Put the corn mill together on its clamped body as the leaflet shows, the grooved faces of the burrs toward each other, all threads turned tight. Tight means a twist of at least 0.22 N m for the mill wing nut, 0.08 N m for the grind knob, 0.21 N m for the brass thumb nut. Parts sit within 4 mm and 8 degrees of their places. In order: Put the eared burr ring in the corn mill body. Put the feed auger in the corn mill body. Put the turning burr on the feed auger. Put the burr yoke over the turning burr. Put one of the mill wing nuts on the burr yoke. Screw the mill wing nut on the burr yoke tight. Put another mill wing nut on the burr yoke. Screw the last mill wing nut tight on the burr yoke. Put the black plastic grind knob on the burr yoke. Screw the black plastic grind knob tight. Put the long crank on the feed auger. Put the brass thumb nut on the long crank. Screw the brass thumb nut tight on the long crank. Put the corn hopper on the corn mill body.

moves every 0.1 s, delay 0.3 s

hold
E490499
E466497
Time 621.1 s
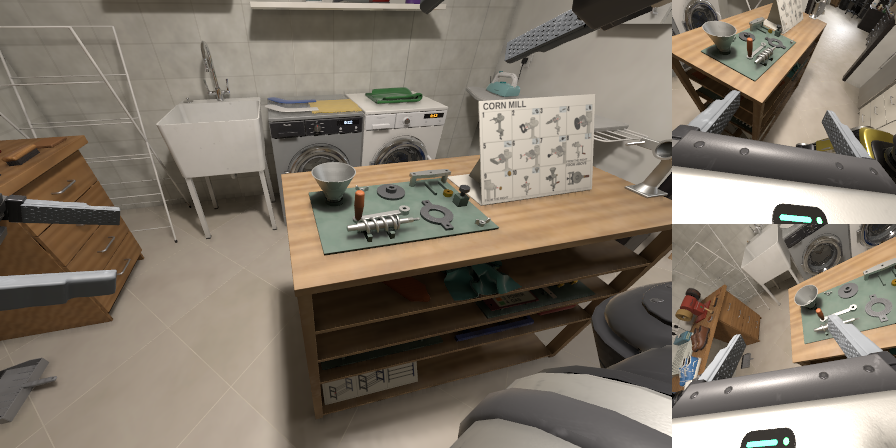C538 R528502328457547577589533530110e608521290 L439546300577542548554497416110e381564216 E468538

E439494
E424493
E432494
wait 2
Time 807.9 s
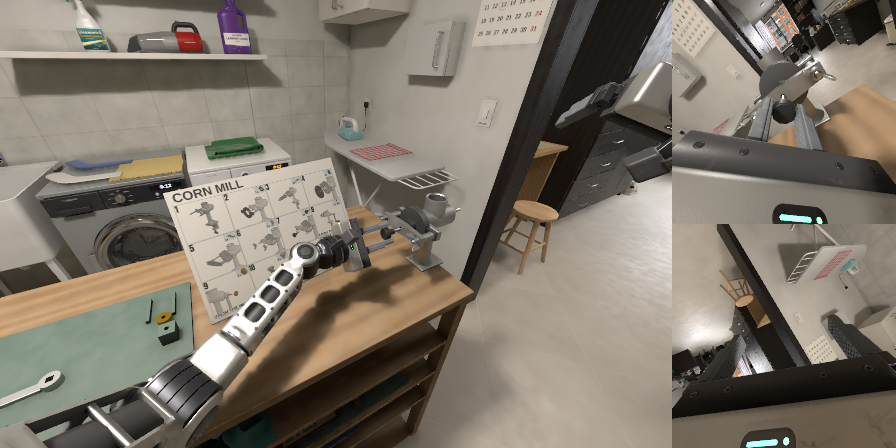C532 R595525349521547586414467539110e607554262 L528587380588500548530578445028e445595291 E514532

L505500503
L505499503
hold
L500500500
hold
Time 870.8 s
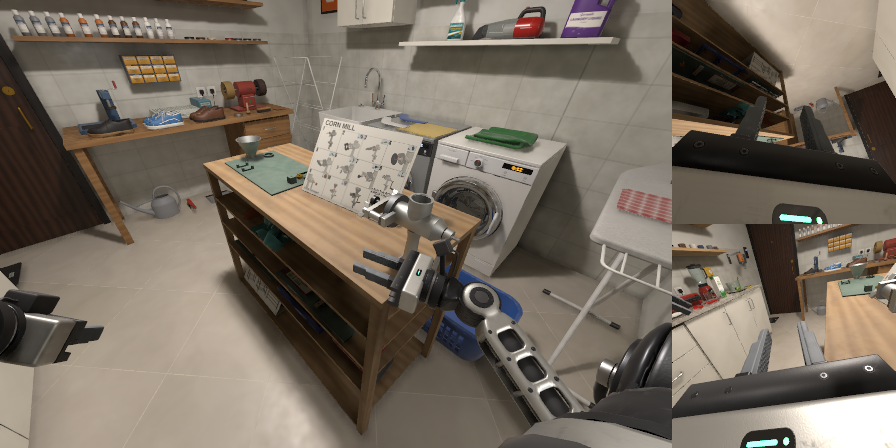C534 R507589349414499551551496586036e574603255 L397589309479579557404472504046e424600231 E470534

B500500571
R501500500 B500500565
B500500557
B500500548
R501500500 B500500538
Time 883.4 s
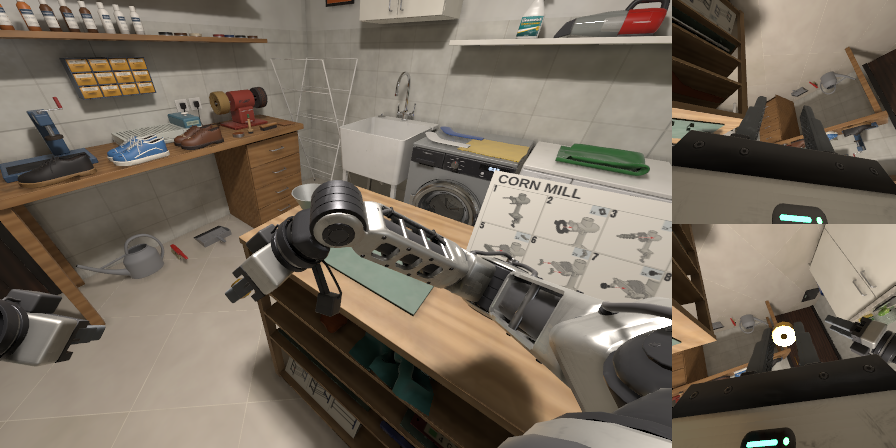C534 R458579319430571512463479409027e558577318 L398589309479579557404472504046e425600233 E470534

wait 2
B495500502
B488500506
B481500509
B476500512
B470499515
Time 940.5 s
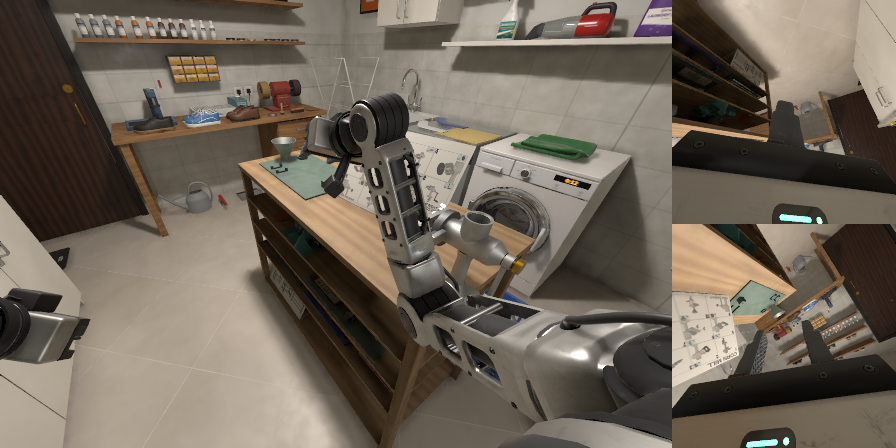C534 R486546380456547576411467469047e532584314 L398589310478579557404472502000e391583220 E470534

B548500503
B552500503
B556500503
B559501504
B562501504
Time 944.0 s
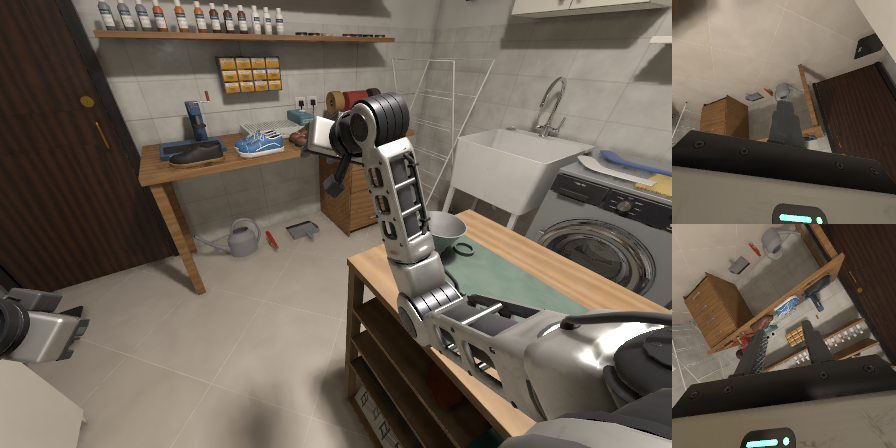C534 R486546380456547576411467469047e532584314 L398589310479579557404472503000e391583219 E470534

hold
hold
hold
hold
hold
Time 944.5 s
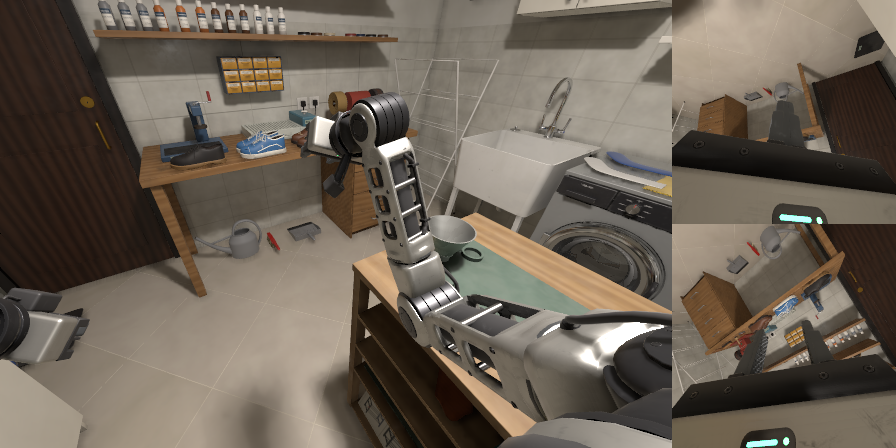C534 R486546380456547576411467469047e532584314 L398589310479579557404472503000e391583219 E470534

R509504499497502502500
R520508498493505503500
R533513496489509506500
R543518495485512508497
R552522494482515510500
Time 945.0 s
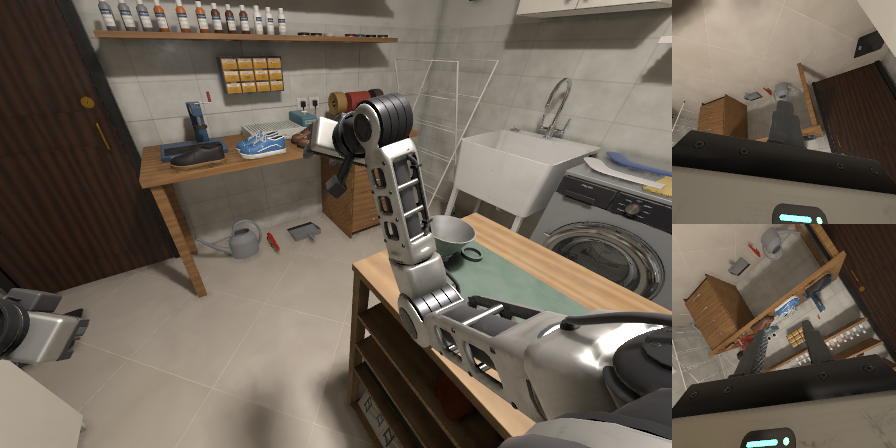C534 R490548380458550576411464474047e533585313 L398589310479579557404472503000e391583220 E470534

R557523494481518510500
R559524493481521511500
R559524493481522511500e526504497
R559525493481524511500e554501496
R561525493481525511497e569498492
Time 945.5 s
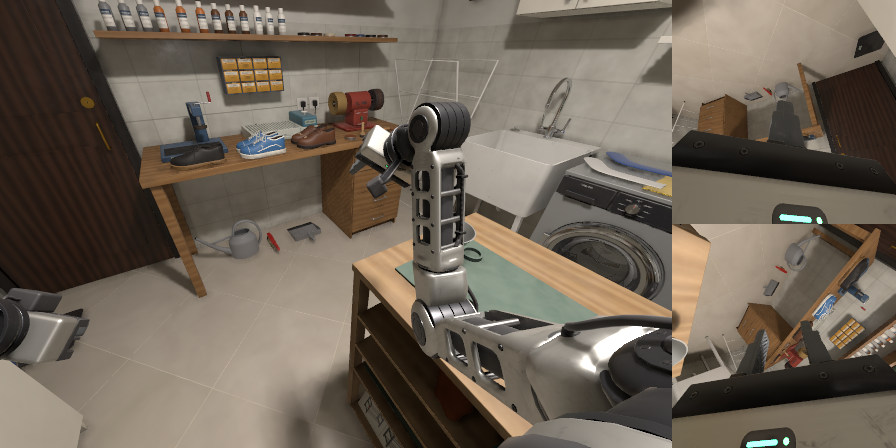C534 R517559377468565569417445514044e538589310 L398589310479579557404472503000e391583219 E470534

R561524493482526511500e564495487
R559523493484528510500e553494484
R559523492485529509500e543494482
R558524492485529509500e537494481
R549527495488527507500e533494480
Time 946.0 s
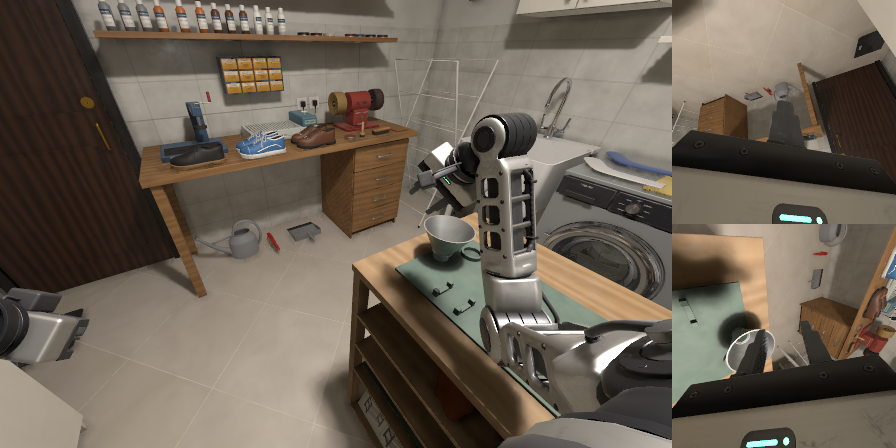C534 R548572373482581556448444565044e568588305 L398589310479579557404472503000e391583219 E470534

R538530499491522505500e529495479
R522528502495513503500e522497481
R509522503e515498486
R501513502e508499492
hold
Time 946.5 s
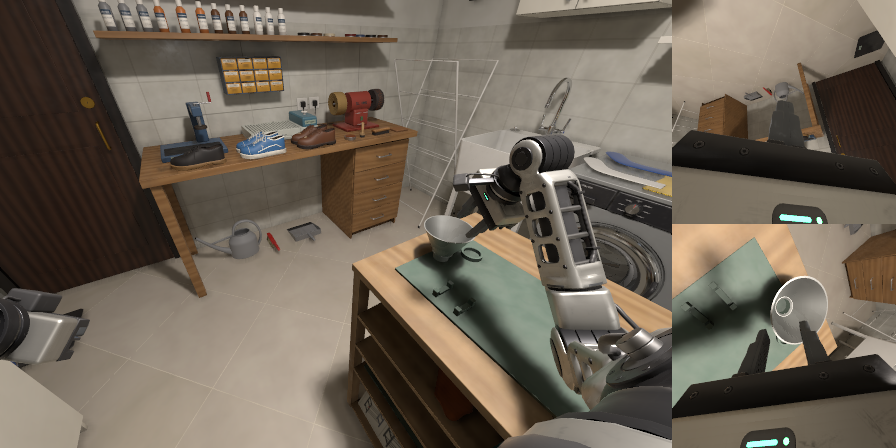C534 R571586371493589544487455588041e584586294 L398589310479579557404472503000e391583219 E470534

hold
R500500500
R500502500
R500509502
R500517503500500499500
R499521504
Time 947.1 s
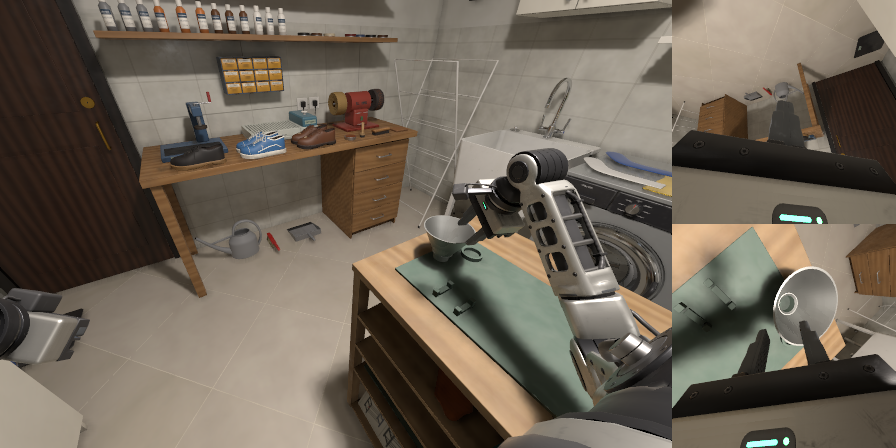C534 R571590372493589544487455588041e586586292 L398589310479579557404472503000e391583219 E470534

R499521505
R499520505
R500518504
R500510502
hold
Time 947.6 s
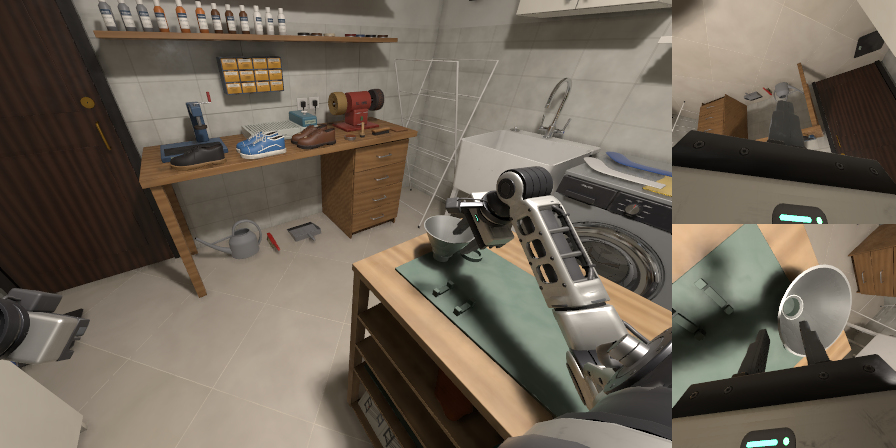C534 R571600374494589544487455589041e584589289 L398589310479579557404472503000e391583219 E470534

hold
hold
R500500500
R500500500500500500460
hold
hold
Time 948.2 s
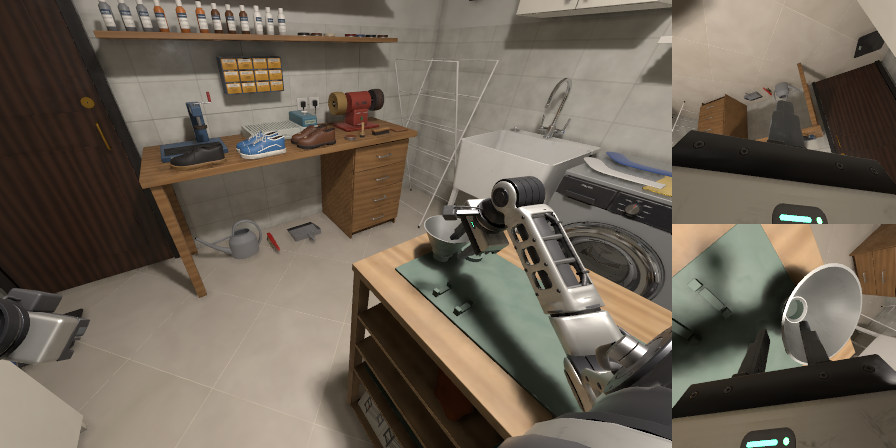C534 R571602375494589544487455588041e584590289 L398589310479579557404472503000e391583219 E470534

hold
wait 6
R501492499
R500482499
R498467500
R494458497501499500500e512480515
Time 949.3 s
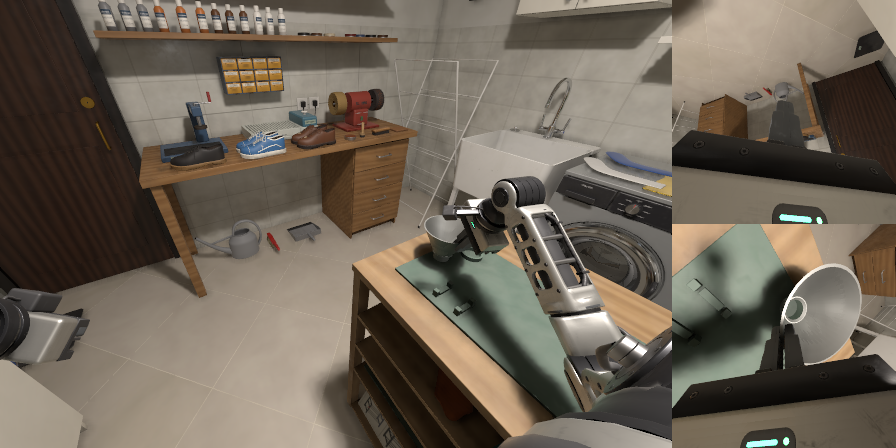C534 R571602374494589544487455588005e584590289 L398589310479579557404472503000e391583219 E470534

R483456491500494500500e523470512
R471459484499488500500e527464509
R461464479499484501500e528459506
R455467476499483501500e528453505
R452469474499482501500e523449507
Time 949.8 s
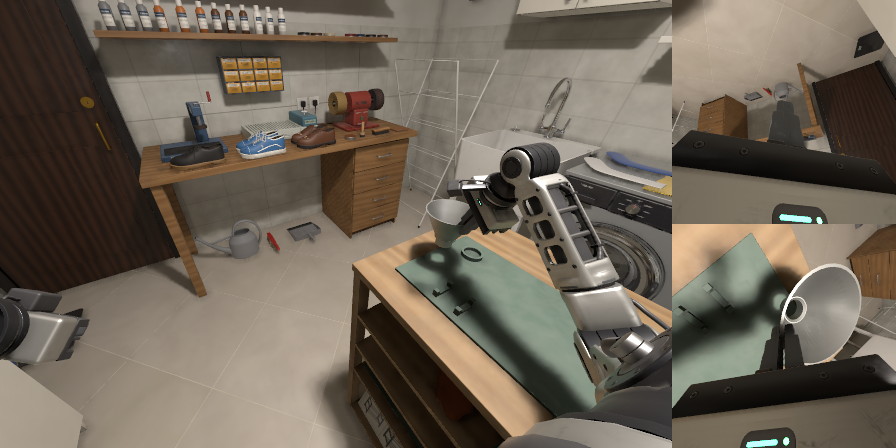C534 R566584371492590542482457588005e592577295 L398589310478579557404472503000e391583219 E470534

R452469474499481501500e514453510
R451468474500480501500e508454512
R453468475501480502500e509438507
R461473479501483502500e512421495
R469477483502486502500e503421490
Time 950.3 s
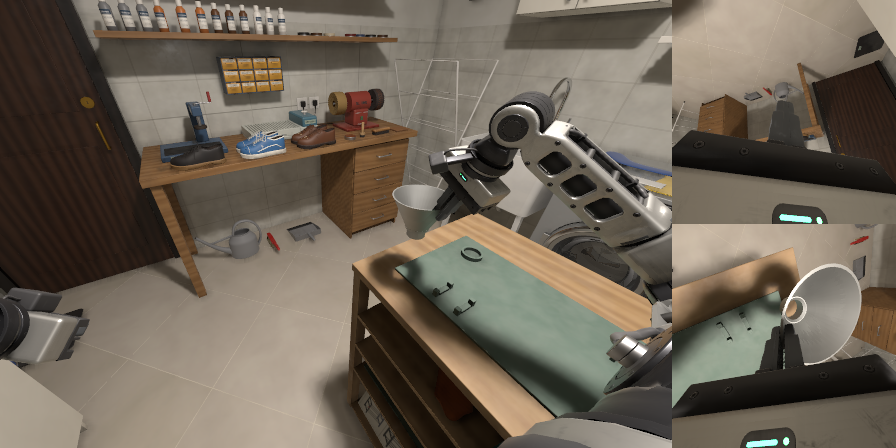C534 R542568358479591535454459579005e602551300 L398589310478579557404472503000e391583219 E470534

R471479485502487501500e496439493
R467479484502486502500e489454498
R464476483503484502500
R467477483503485502500
R475482487503488502500
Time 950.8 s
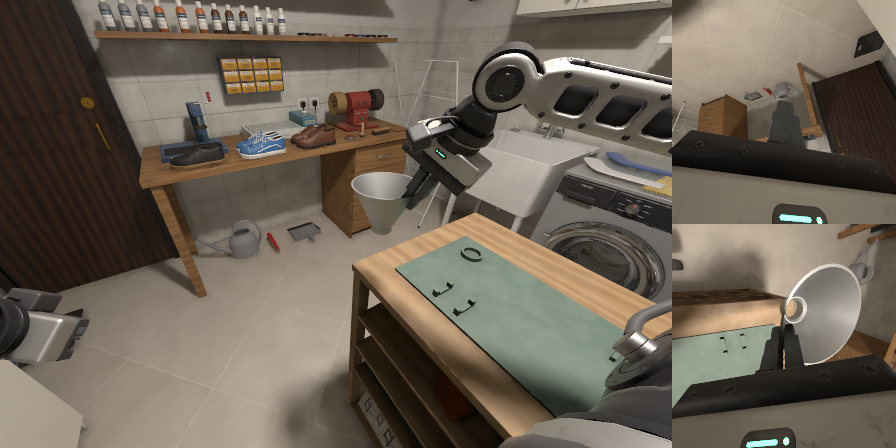C534 R524556348469591528434459562005e602515298 L398589310478579557404472503000e391583219 E470534

R485489493502493502500
hold
hold
R499498501
hold
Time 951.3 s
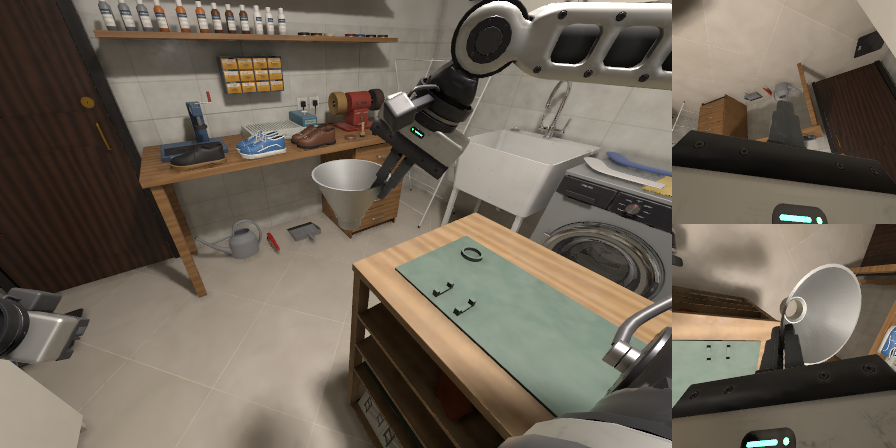C534 R511547341463590524423456547005e597505298 L398589310479579557404472503000e391583220 E470534

hold
B496500497
B487500488
B475501476
R503498497 L502498499 B463501464
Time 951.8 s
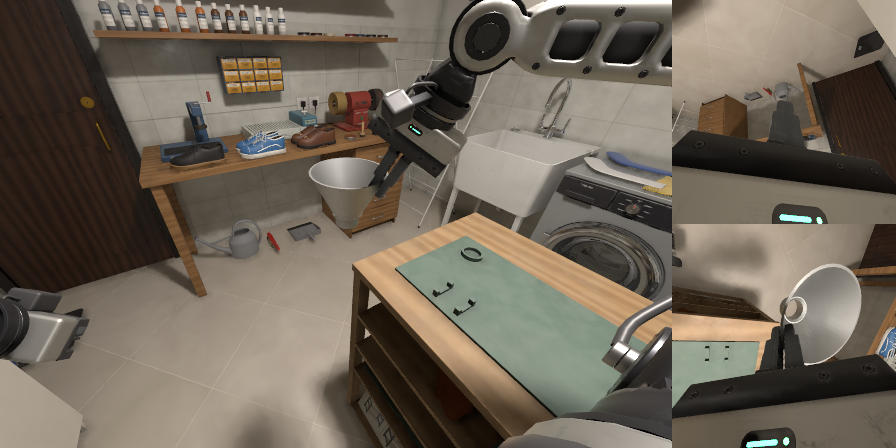C534 R511547341462590524424455547005e598504298 L398589310479579557404472503000e392583219 E470534

B452502454
B444502447
R501498499501500501500 L501499499 B438503441
B435504438
B434504437
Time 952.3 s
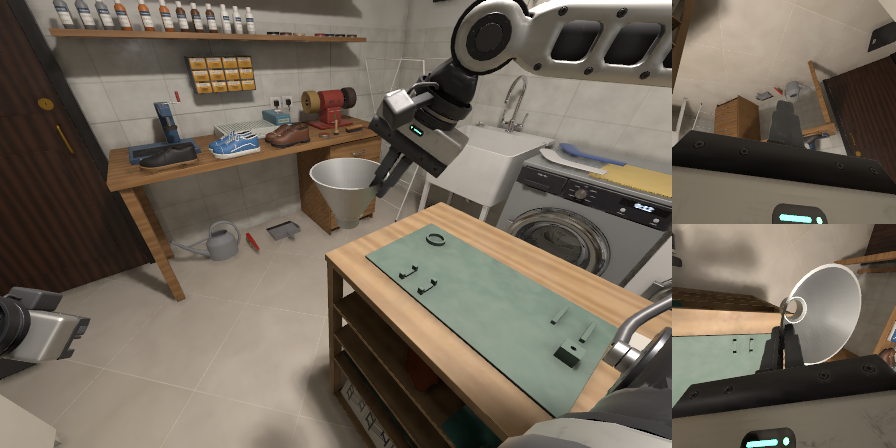C534 R511547341462590524424455547005e601505293 L398589310479580557404472503000e393583219 E470534

B436504438
B441503442
B448503449
B457502458
B467501468
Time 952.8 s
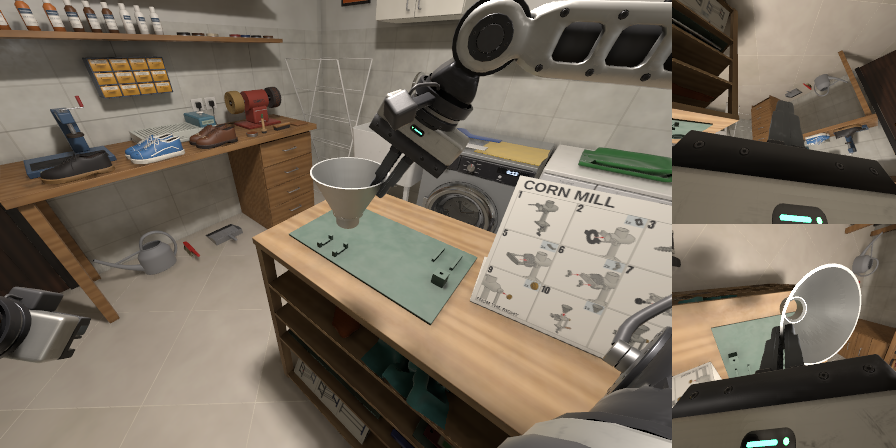C534 R511547341462589524424455546005e601505293 L398589310478579557404472503000e393583220 E470534

R498500501 L499501500 B479500480
B491500491
R497500502 L498501500 B499500495
B501500490
B501500481
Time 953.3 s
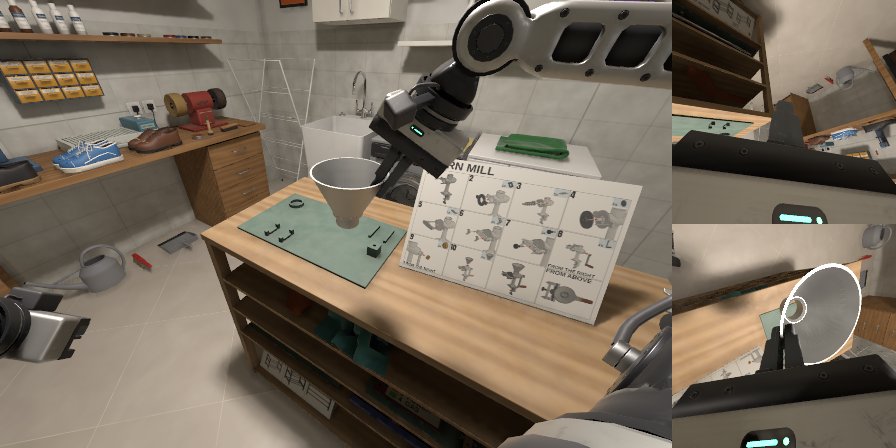C534 R511547341462589525424455546005e597505298 L398589310478579557404472503000e391583220 E470534

R502498499 L501499500 B500500472
L501500501 B499500464
B499500457
R501499499 B500500450
B500500443
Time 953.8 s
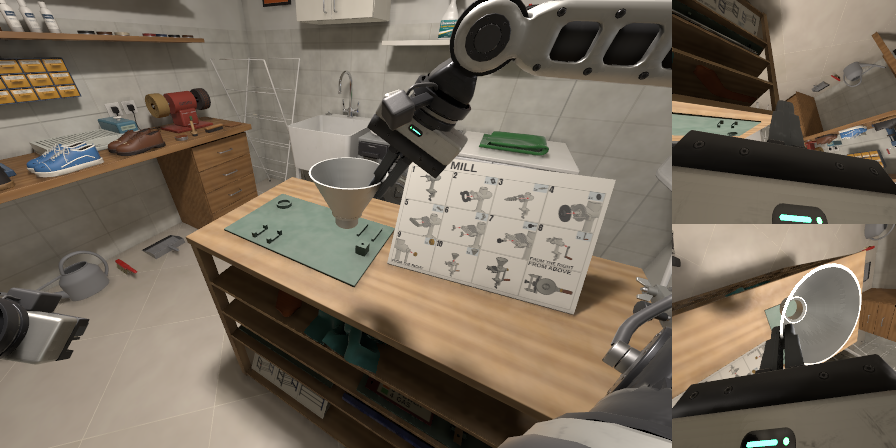C534 R511547341462589524424455546005e599505296 L398589310479579557404472503000e391583221 E470534

B500500437
B500500432
L501500500 B500500428
B500500424
R501499500 B500500420
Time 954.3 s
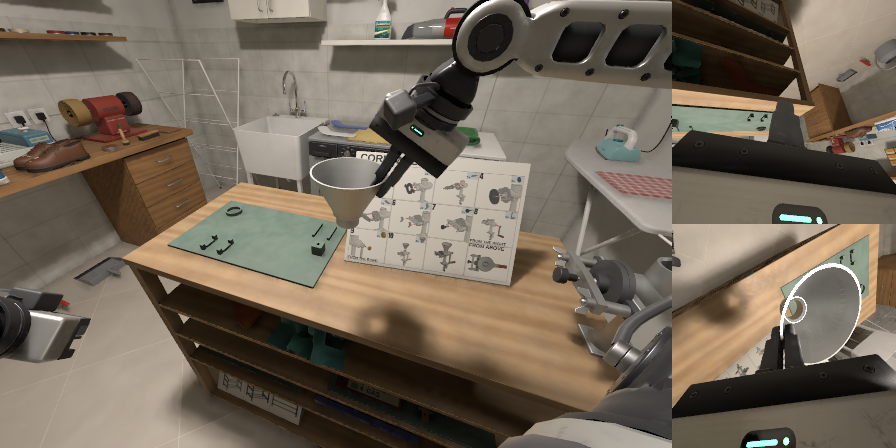C534 R511547341462589524424455546005e600505295 L398589310479579557404472503000e392583223 E470534

B500500418
B500500416
B500500415
B500500415
B500500416
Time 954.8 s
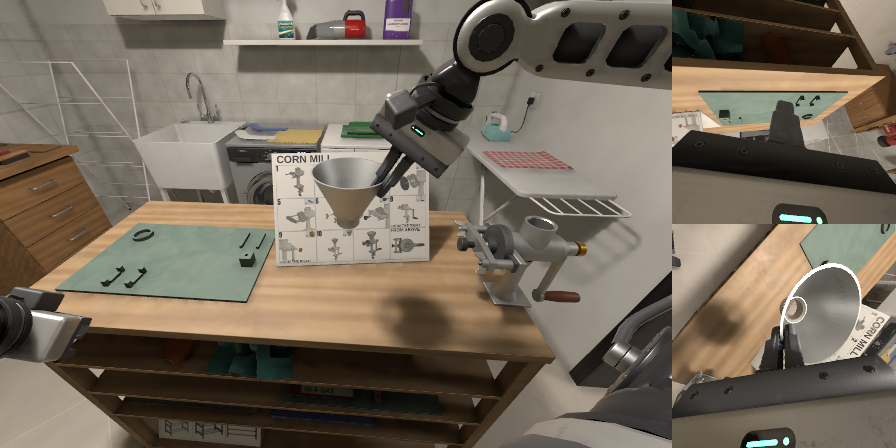C534 R512547341462589524424455546005e600506295 L398589310478579557404472503000e392583223 E470534

B500500418
B500500420
B500500423
B500500427
B500500432
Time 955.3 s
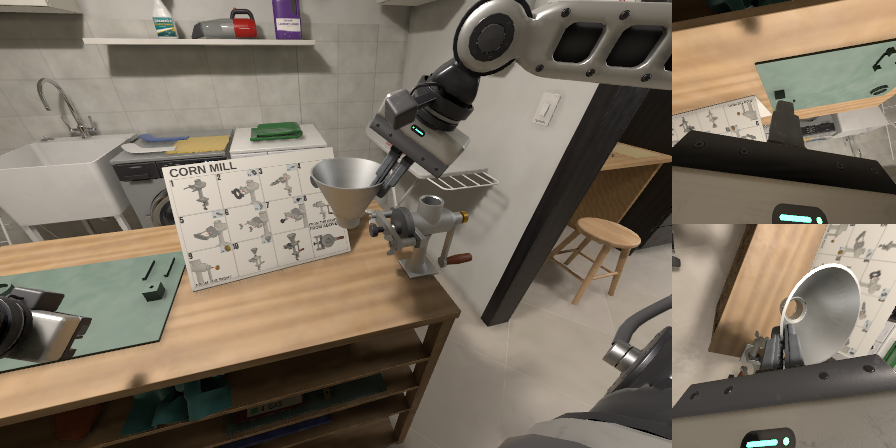C534 R512547341462589524424455546005e600506295 L398589310478579557404472503000e392583223 E470534

B500500438
R499499500 B500500444
B500500450
B500500456
L499499499 B500500464
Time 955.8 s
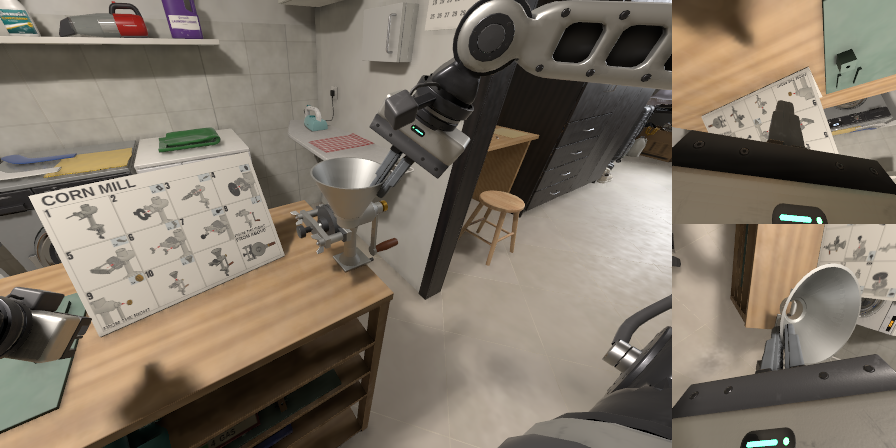C534 R512547341462589524424455546005e599505296 L398589310478579557404472503000e392583222 E470534

R499499500 B500500472
L499500499 B500500480
B500500488
R499499500 L499500499
hold
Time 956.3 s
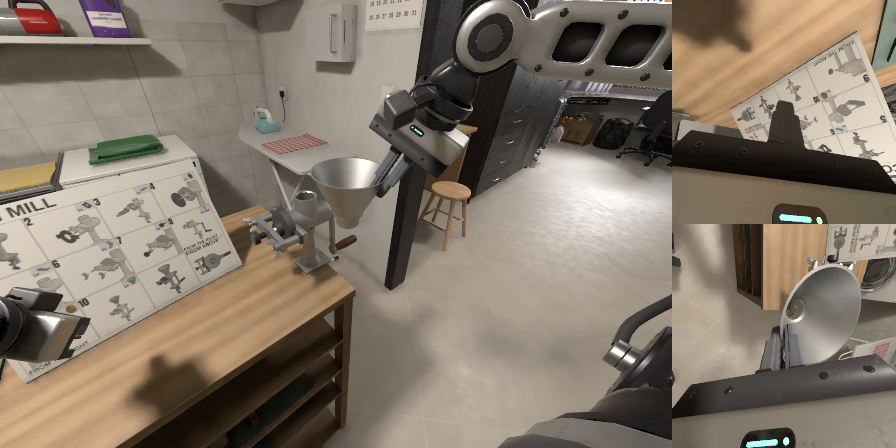C534 R511547341462589524424455546005e598505297 L398589310478579557404472503000e391583220 E470534

hold
hold
hold
R495499508
R488498518
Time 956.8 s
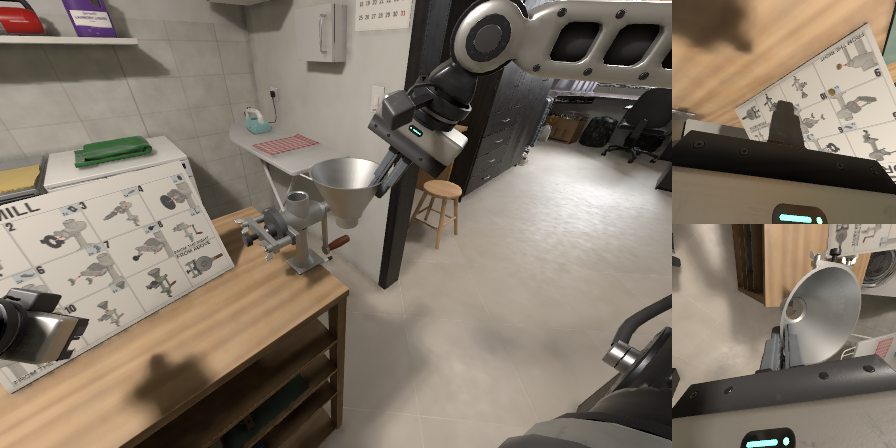C534 R511547341462589524424455546005e597505298 L398589310479579557404472503000e391583219 E470534

R480497531501499500500
R474495542
R469495549501499501500
R467494552
R464492548
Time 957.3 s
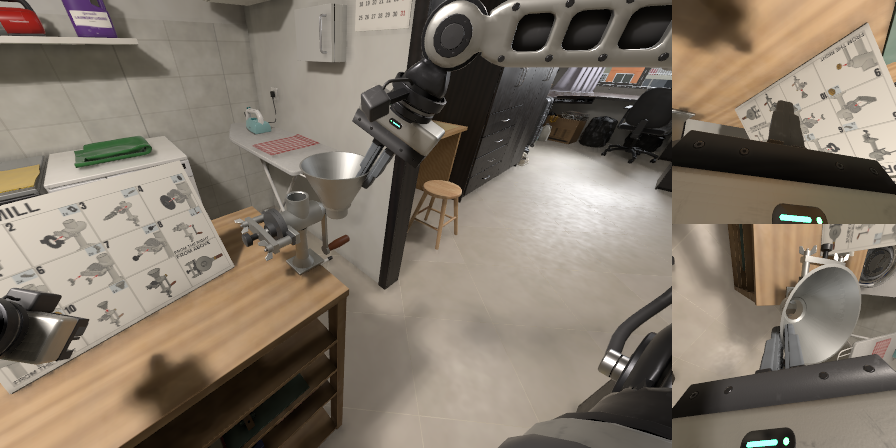C534 R504547353462589524423455546005e587496304 L398589310478579557404472503000e391583220 E470534

R464492539501500502500e455501525
R472500524501499502500e470509520
R484508513e485510513
R494506505e494505506
Re499501502
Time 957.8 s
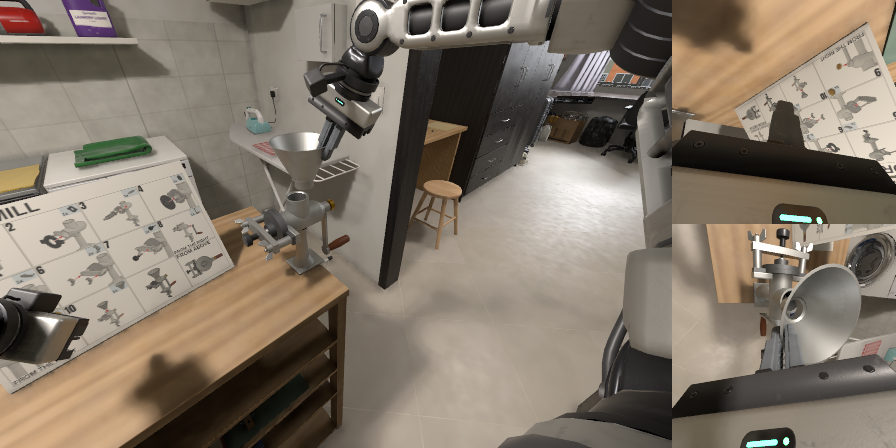C534 R486545375461589523423455545005e564494317 L398589310479579557404472503000e392583219 E470534

hold
hold
R501500500
R500502500500500500500
R499504499
R499505499
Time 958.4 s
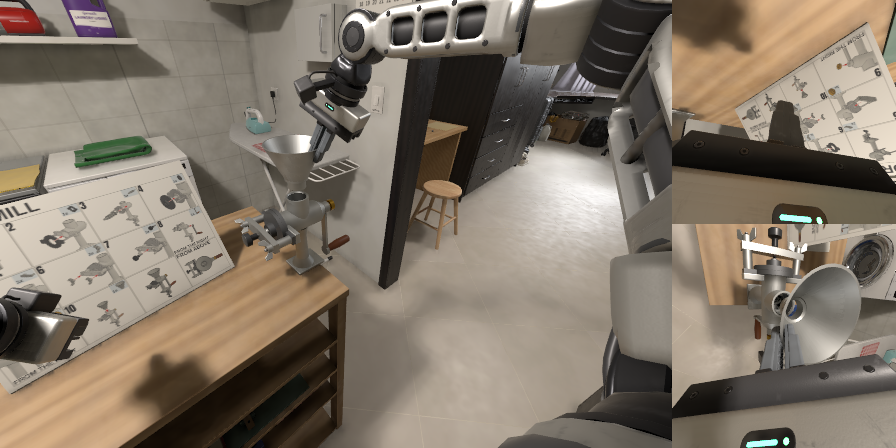C534 R484547376461589524423454544005e562496318 L398589310479579557404472503000e391583219 E470534

R499505499500500500500
R499504499
R499504499500500500500
R500504500
R500505500
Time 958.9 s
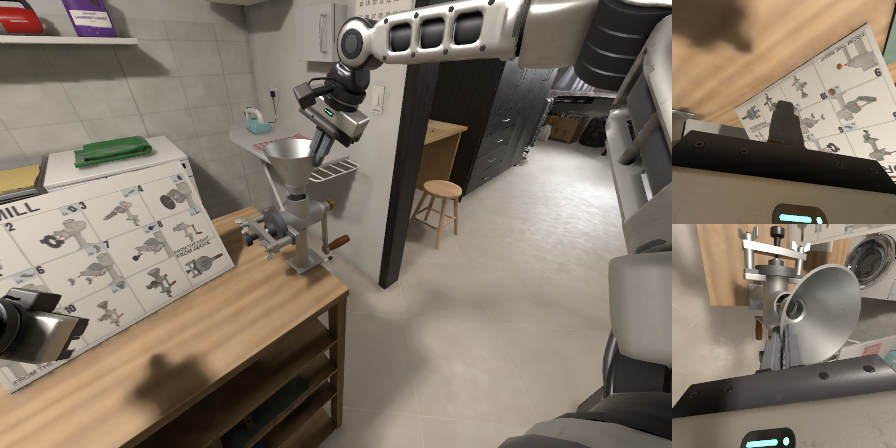C534 R484549376461589523422455544005e562496319 L398589310479579557404472503000e391583219 E470534

R500505500
R500505500
R500504500
R500505500
R500505500
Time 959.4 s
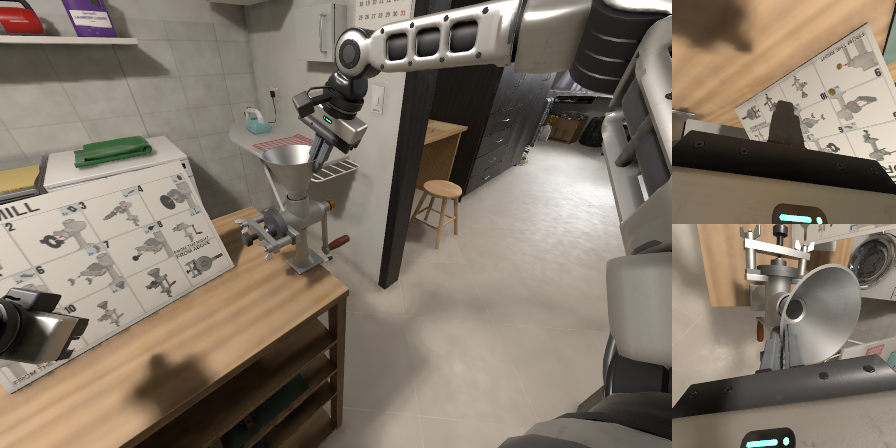C534 R484552376462590523422455545005e561497319 L398589310479579557404472503000e391583219 E470534

R500505499
R500504499
R500504500
R500505500
R500504500
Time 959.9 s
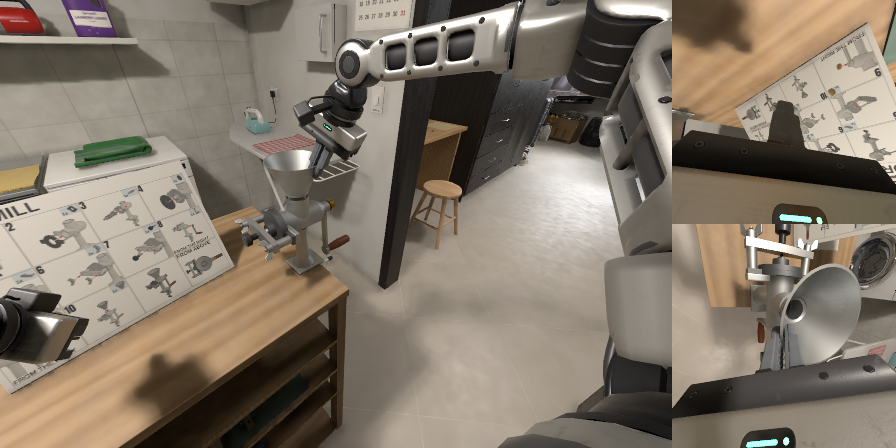C534 R484556376462590523422455545005e562498320 L398589310479579557404472503000e391583219 E470534

hold
hold
hold
R500501500499500499518
hold
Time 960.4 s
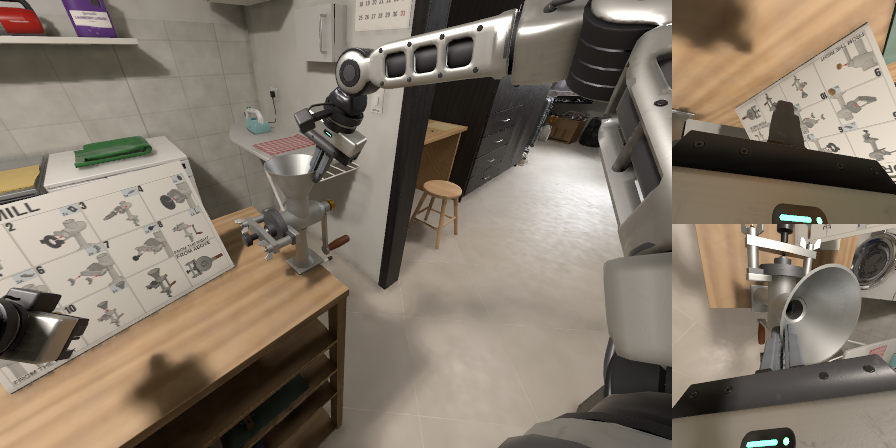C534 R484557376461589523423455544005e562498320 L398589310479579557404472503000e391583220 E470534

hold
hold
R501497500
R503488499
R506479494
R511472485
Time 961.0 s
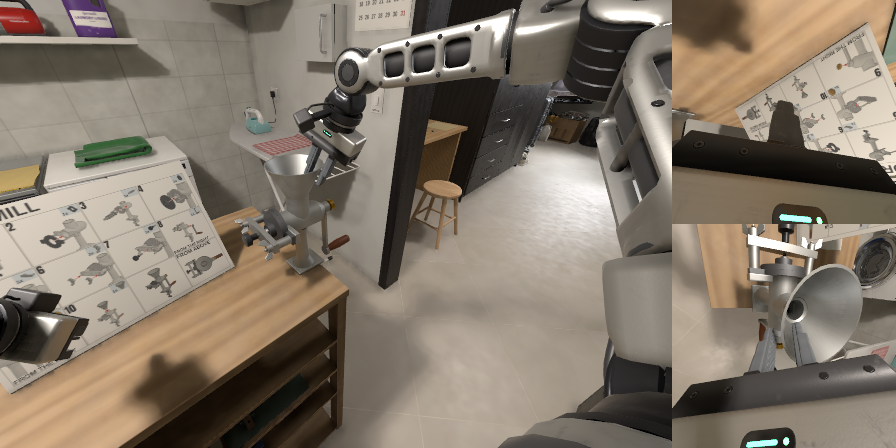C534 R484557376462590522422456545023e561498320 L398589310479579557404472503000e391583220 E470534

R516472474
R522478460
R526486451500500500500
R526490450
R522492456
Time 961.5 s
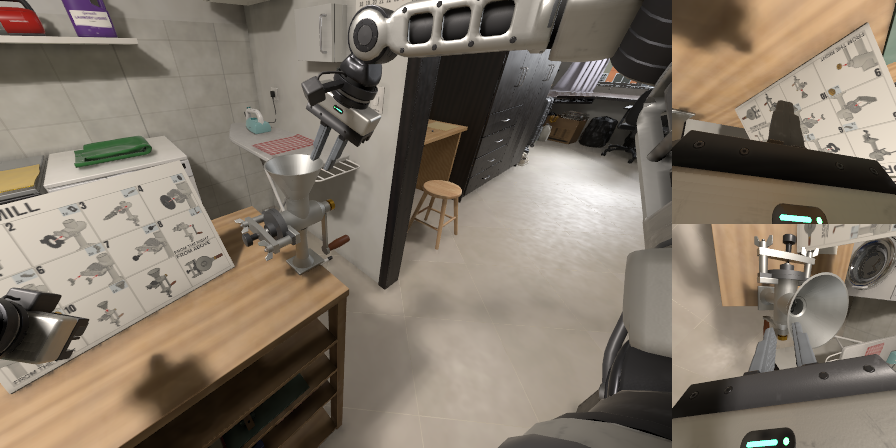C534 R491545365462590523422456545023e572494313 L398589310479579557404472503000e391583220 E470534

R516495467
R510497479
R505499491
hold
R500501500
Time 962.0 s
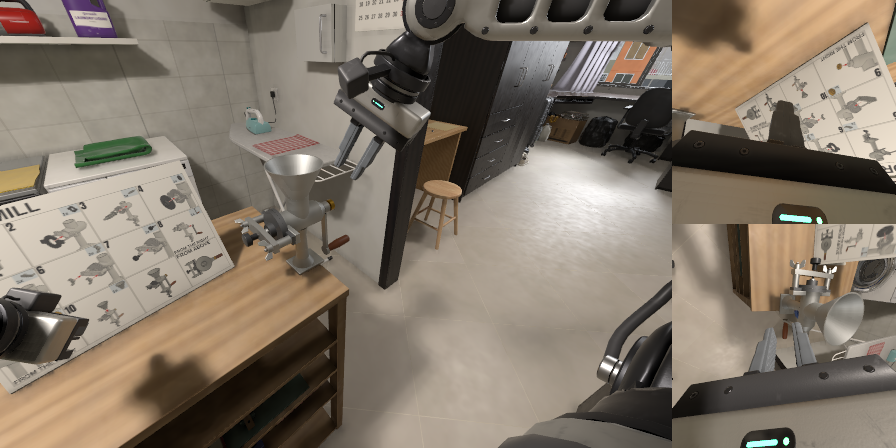C534 R501541345462589523422455544023e587496303 L398589310479579557404472503000e391583220 E470534

hold
R500500500500500500527 L500500500500500500540
L500500500500500500540
L500500500500500500532
hold
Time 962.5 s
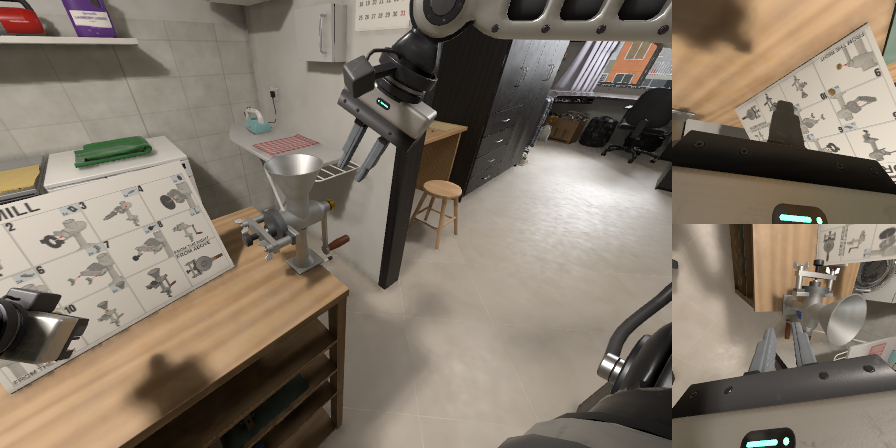C534 R501541345462590523422456545030e588496302 L398589310479579557404472503018e391583220 E470534

hold
hold
hold
hold
hold
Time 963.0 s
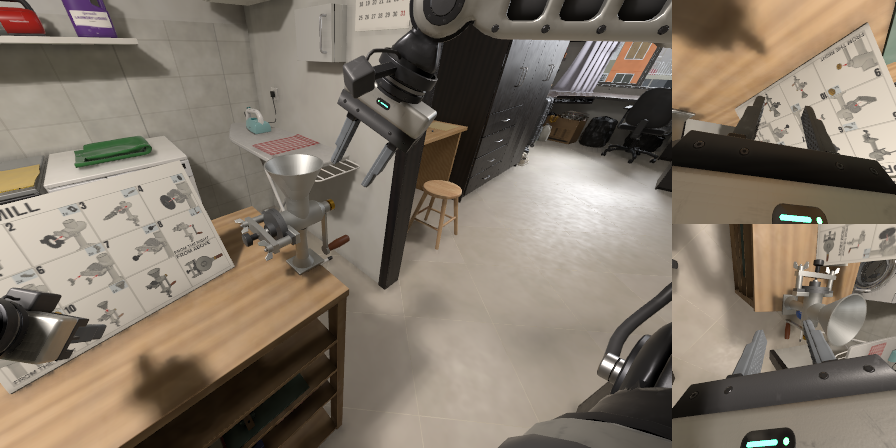C534 R501541345462590523422456545050e588496302 L398589310479579557404472503050e391583220 E470534

hold
hold
hold
hold
hold
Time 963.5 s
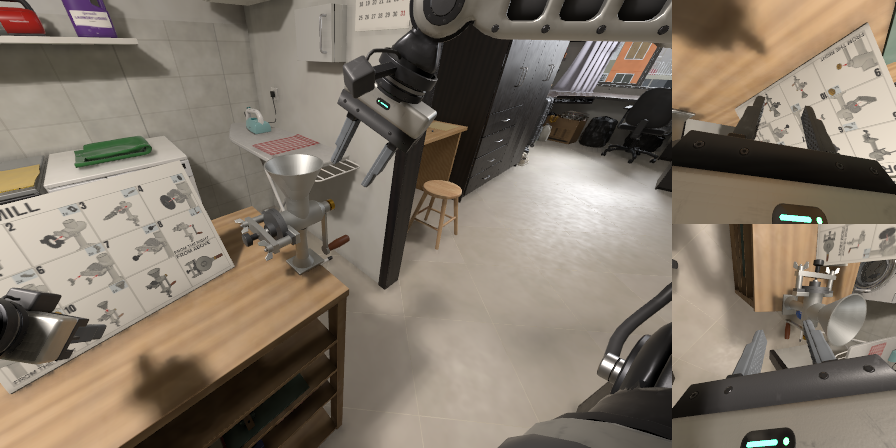C534 R501541345462590523422456545050e588496302 L398589310479579557404472503050e391583220 E470534

done
